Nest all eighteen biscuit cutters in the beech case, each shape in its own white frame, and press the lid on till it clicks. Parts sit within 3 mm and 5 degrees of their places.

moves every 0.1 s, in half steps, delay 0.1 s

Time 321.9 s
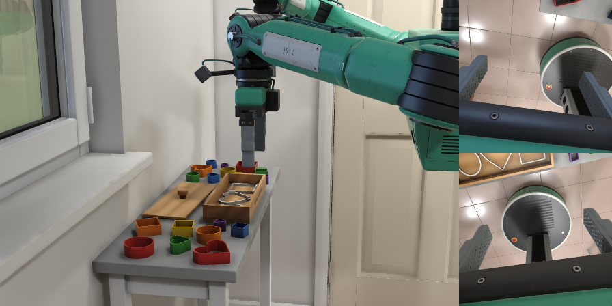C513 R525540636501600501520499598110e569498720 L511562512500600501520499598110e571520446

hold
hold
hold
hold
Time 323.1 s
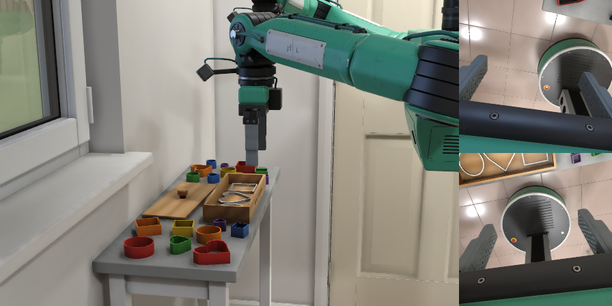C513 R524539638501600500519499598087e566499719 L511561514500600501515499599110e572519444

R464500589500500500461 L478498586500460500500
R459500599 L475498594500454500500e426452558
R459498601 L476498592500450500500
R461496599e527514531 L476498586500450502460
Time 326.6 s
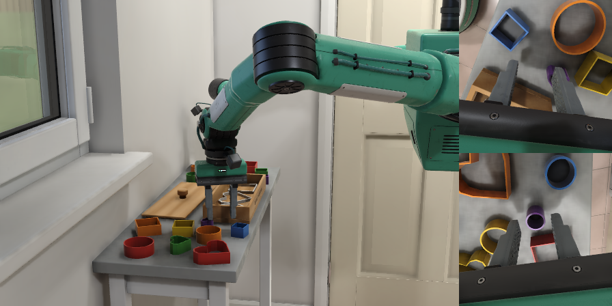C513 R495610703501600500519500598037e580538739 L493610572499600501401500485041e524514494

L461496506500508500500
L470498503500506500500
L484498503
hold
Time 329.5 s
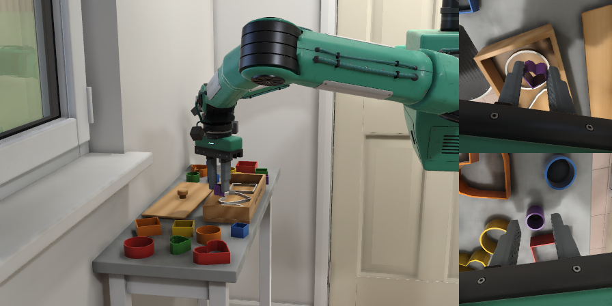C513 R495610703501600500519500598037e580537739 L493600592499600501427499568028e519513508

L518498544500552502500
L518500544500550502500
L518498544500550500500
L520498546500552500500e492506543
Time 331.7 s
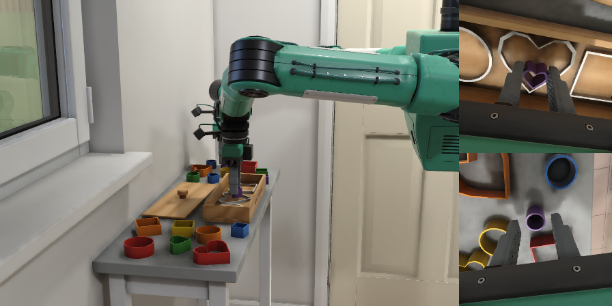C513 R496611703501600500519500598037e580537739 L501610619499600501518499598028e514522533

R504508496 L498504498
R502510498 L500504498
R500510498 L502504498
R500508498 L502504498
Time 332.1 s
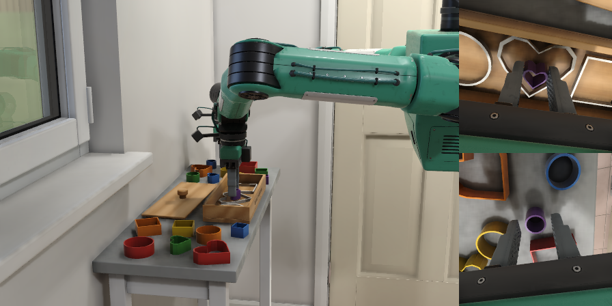C513 R496614703501600500519500598037e580538739 L500611619499600501517499599028e513523533

R502506498
R502504498 L500500498
hold
hold
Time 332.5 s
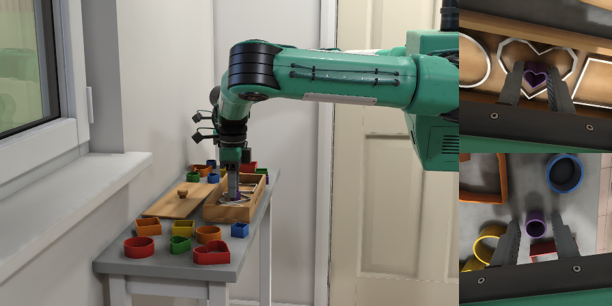C513 R496616703501600500519500598037e579539739 L500612619499600501517499598028e513523533

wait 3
R500496496
hold
hold
R502496498
hold
R502498498500500500479 L502498498500500500510
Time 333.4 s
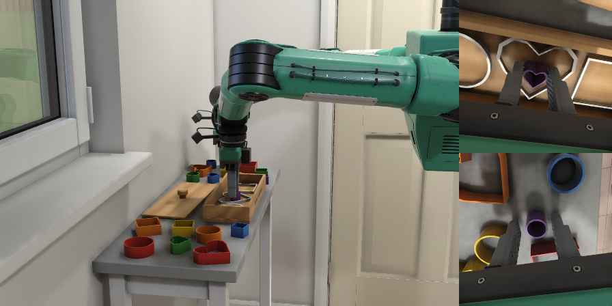C513 R496616703501600500519500598037e579539739 L500612619499600501517499598028e513523533

L502498498500500500506
hold
hold
R500492498 L502494498
R502476498 L502482498
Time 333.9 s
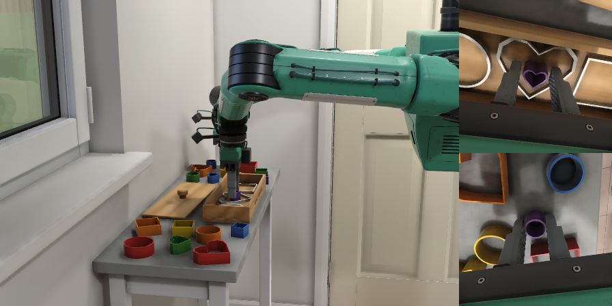C513 R496616703501600500519500598024e579539739 L500612619500600501517500598034e513523533

R503456492500500500490 L500462496
R502432476 L503436490500502500500e505464488
R504426454 L502432474
R505448422 L502458438500506500500
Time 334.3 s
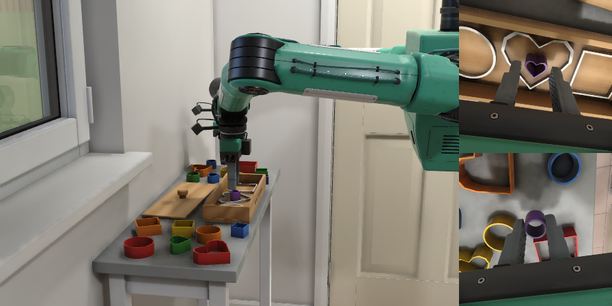C513 R496607701501600500519500598024e580536739 L501604618500600501518500598034e514518531

R505476398e459490470 L503490406500510500500
R504492388e453496464 L502502394500510500500
R504496388e450500459 L504502394500510500509
R506498390e450502455 L505504396500512500500
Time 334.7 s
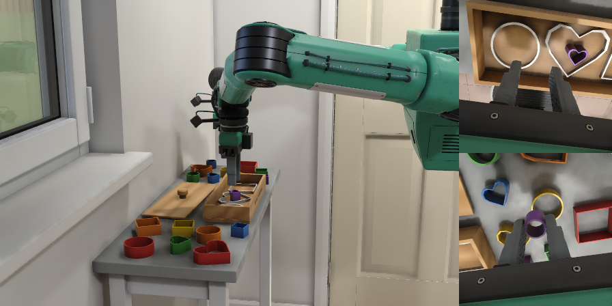C513 R497600681501600500519500598024e572533734 L501599601499600501524499597034e517515514

R506498390e448502451 L505504396498512500500
R506500388e447504445 L503504396498512500500
R506500388e447504441 L503502396500512500500
R506498390e450504437 L503502398500512500500
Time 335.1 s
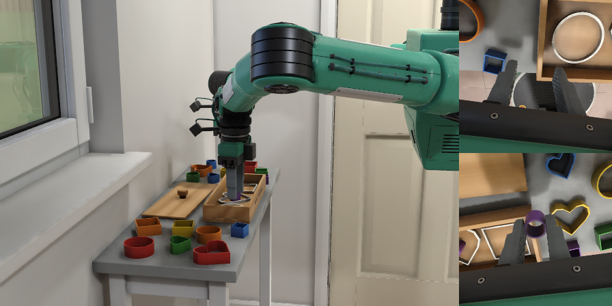C513 R498600657501600500519500598024e561533723 L502600578499600501533500595043e524515493

R506496390e450504431 L505502404498510500500
R506498390e451504425 L505502420498508500500
R506498390 L504502438498506500500
R506498392 L502500458500504500500
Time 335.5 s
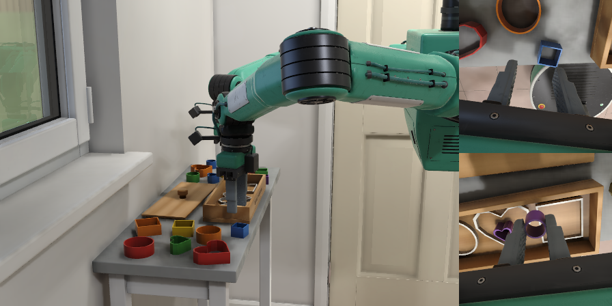C513 R498600632501600500519499598024e551533708 L503601557499600501540500592043e534517475

R506500394 L502498478500502500500
R506504394 L503498492
R505512402
R504528430
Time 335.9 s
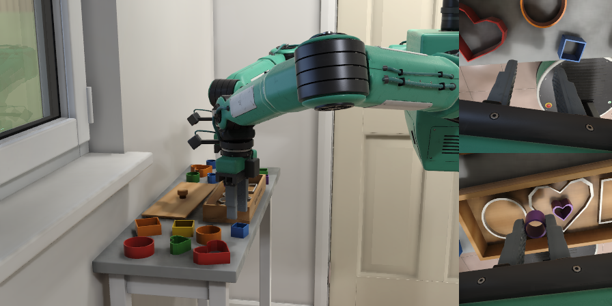C513 R499600608501600500519499598024e542534689 L503601551499600501542499591043e538518469

R504538460
R503534486
R504524498
hold
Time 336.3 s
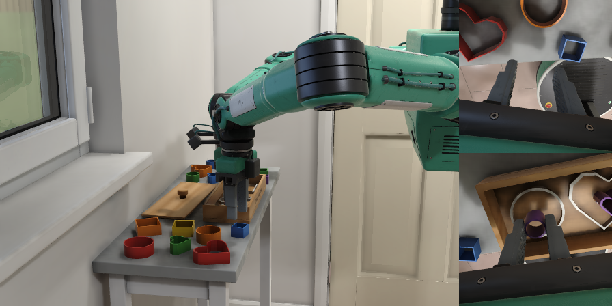C513 R500608597501600500519500598024e540538680 L503601551499600501542500591043e538518470

R502500502
hold
hold
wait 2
R504500504 L502498504
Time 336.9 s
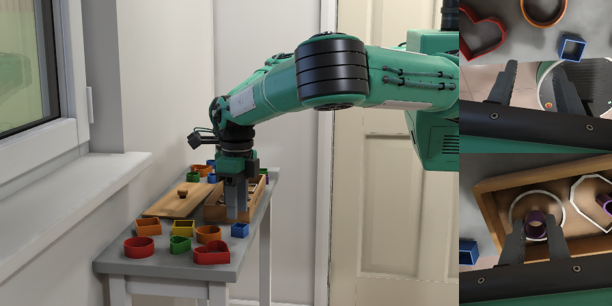C513 R500609597501600500519500598024e540539680 L503601551499600501542500591043e538518470

hold
hold
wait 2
R502500500
R504506502
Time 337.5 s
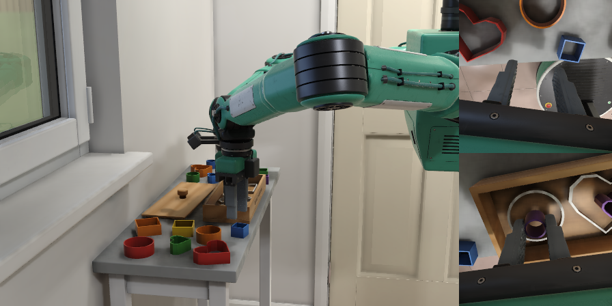C513 R500609597501600500519500598024e540539680 L503601551499600501542500591043e538518470

R504510502
R502510500
R502508500
hold
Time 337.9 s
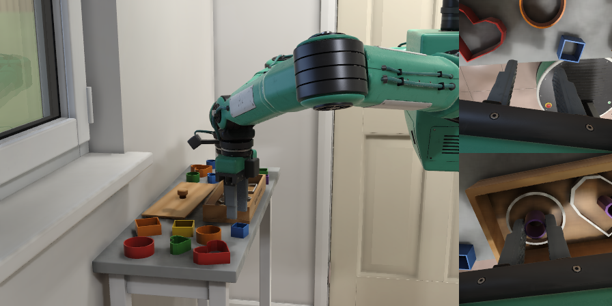C513 R500612597501600500519500598024e540540680 L503601551499600501542500591043e538518470

hold
R502498502
hold
R502498502500500500510
R502498502500500500506
hold
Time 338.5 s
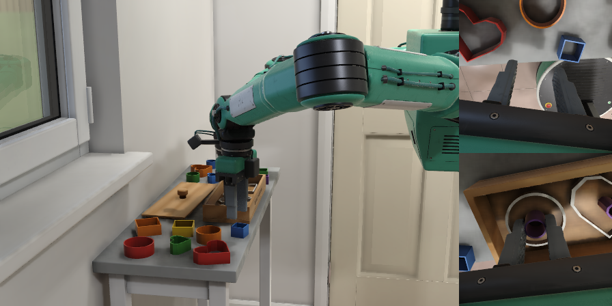C513 R500612597501600500519500598030e540541680 L503601551499600501542500591043e538518470

hold
R502496500
R504482500
R504462500 L504498502
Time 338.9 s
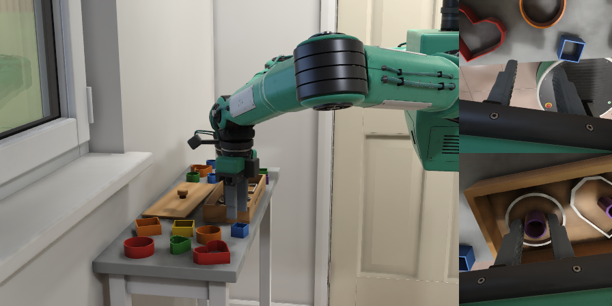C513 R500612597501600500519500598030e540541680 L503601551499600501542500591043e538518470

R504436504 L503496512
R507418515 L504498526
R518436550500498500500 L504504547e468494543
R532472587500496500500 L503512560e461496553
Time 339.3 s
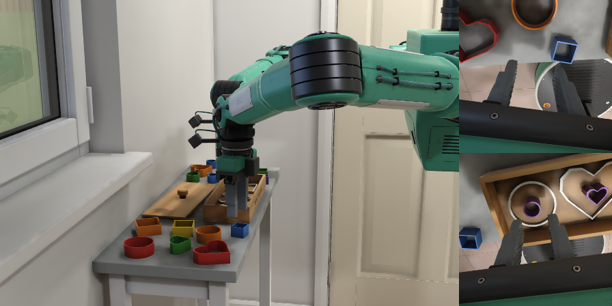C513 R501598600500600500519500598030e540534682 L503601555499600501542500591043e536518472

R539494606500496500500 L501524552e466508547
R538498608500496500505 L501536530e475518534
R539498604500496500500 L503534510
R541498604500494498500 L504522500
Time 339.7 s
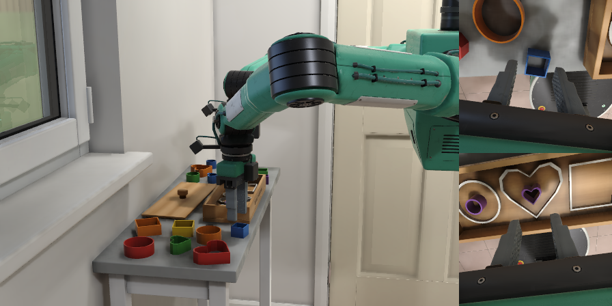C513 R509596622500600500516500599035e548531703 L503608564499600500542500591043e529519481

R541500606502494498500 L502508500
R540500608502496500500e565494582
R538500608500496500500e573496583 L502498502
R539502606500496498500e575500575
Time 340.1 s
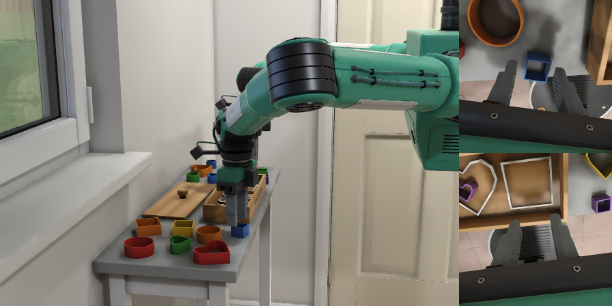C513 R517596645500600500512500599035e562530723 L503610564499600501542500591043e529520482

R537514602500496498500
R534526593500496500500
R522544562500496500500
R514560527
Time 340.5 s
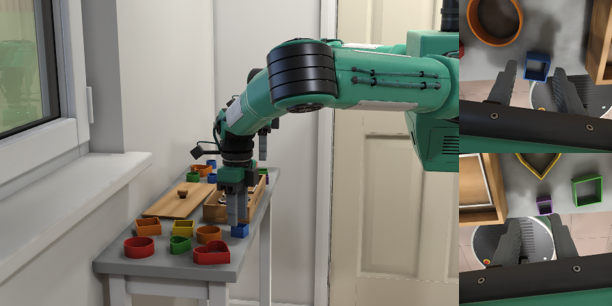C513 R524600667500600499509501600035e579532739 L503610564499600501542500591043e529521482

R503552506 L500500498
R500534500502500500500
R502514498
hold
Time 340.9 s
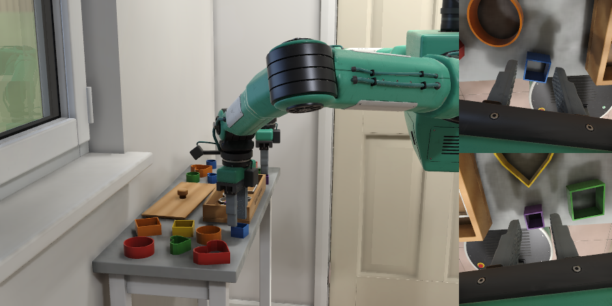C513 R525610668501600500508500600035e581537740 L503610564499600501542500591043e529521482

R502498500
hold
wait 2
R500498498
L502498498
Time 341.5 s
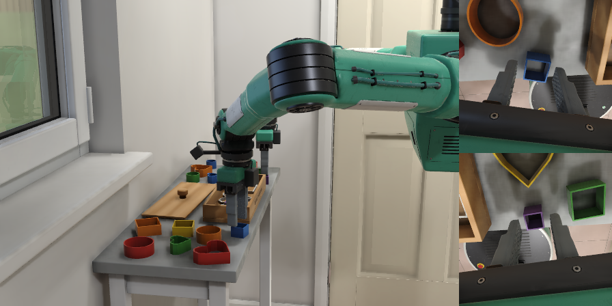C513 R525611668500600500508500600035e581537740 L503610564499600501542500591043e529521482

hold
R502498498
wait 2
R502504498
R502512498
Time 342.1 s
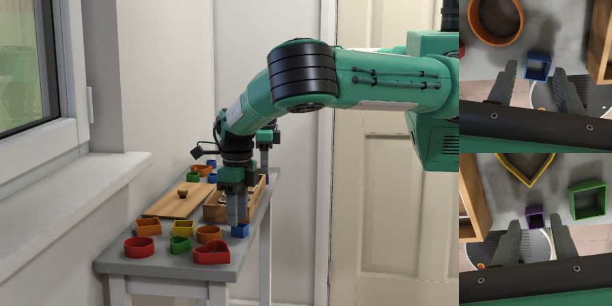C513 R525611668500600500508500600035e581537740 L503610564499600501542500591043e529521482

R502518500
R504520500
R504516500
R502508500500500500479
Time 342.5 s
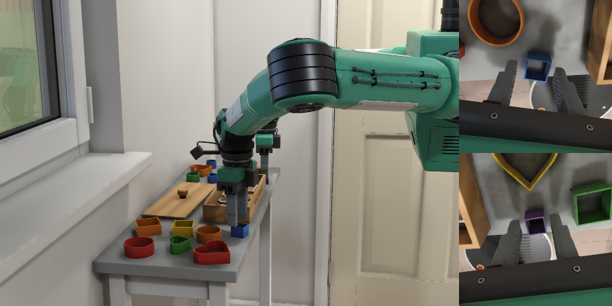C513 R525614668501600500508500600035e581539740 L503610564499600501542500591043e529521482

hold
hold
hold
R500496500
R502482500e496486498
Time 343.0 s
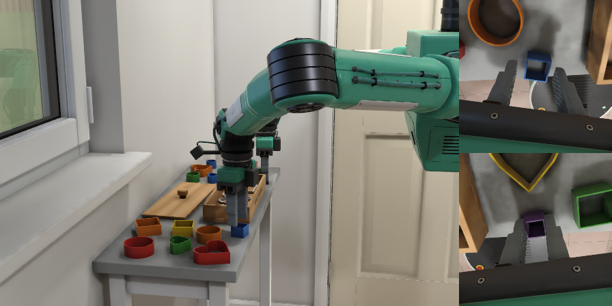C513 R525616668501600500508500600022e581540740 L503610564499600501542500591043e529521482

R500464496
R493440485500504500500
R485426470500506500500
R467442445500506500500
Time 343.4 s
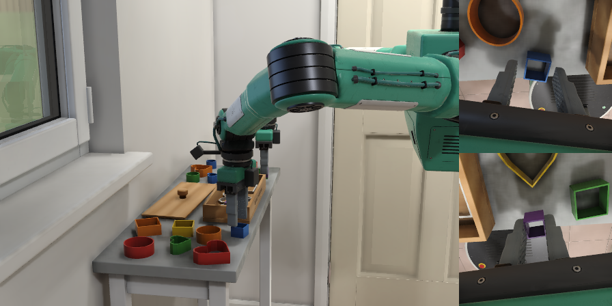C513 R524608667500600500509500600022e580536739 L503610564499600501542500591043e529520482

R453470421500508500500
R446494411500510500500 L500500498
R448508415500510500500e425502425
R461526438500506502500e449512443
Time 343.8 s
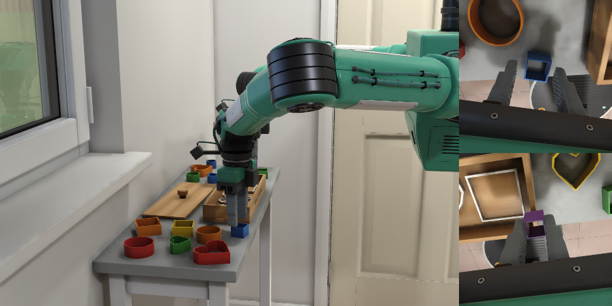C513 R515600651501600500515500599022e566533728 L503610564499600501542500591043e529521482

R479538464500504502500
R493538485
R498526498
R502512500
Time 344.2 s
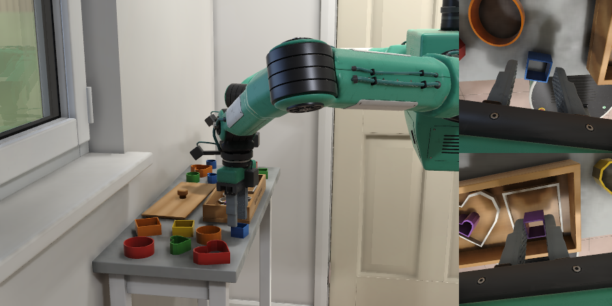C513 R509608642501600501519499598022e558537719 L503610563499600501542500591043e529520482

hold
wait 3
R502498502
hold
R502498502
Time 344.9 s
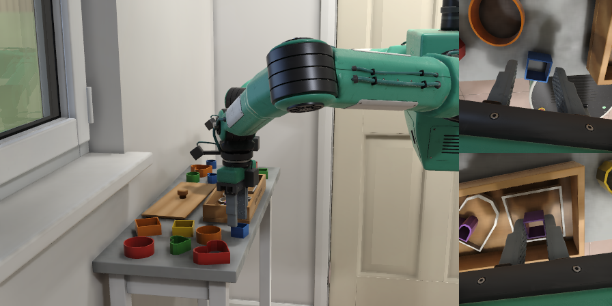C513 R509609642501600500519500598022e558538719 L503610563499600501542500591043e529520481

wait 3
R502500500 L502500500
R504502500 L506504503
R504504500 L508508503
R502506500 L508510503
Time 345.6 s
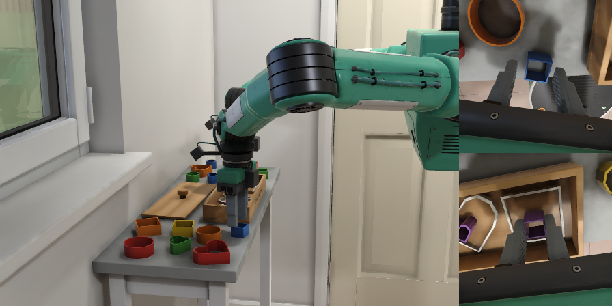C513 R509610642501600500519500598022e558538719 L503611564499600501542500591043e529521482

R502506500 L508508501
R504504500 L506508501
R504504500 L504510500
R502506500 L502510500
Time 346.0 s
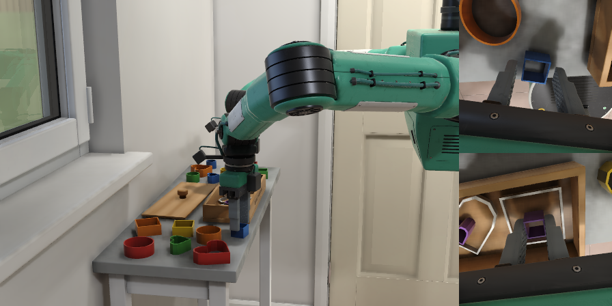C513 R509611642501600500519500598022e558538719 L504613564499600501542500591043e528522482

R502506500 L500508500
R502504500 L502506500
R502500500
hold
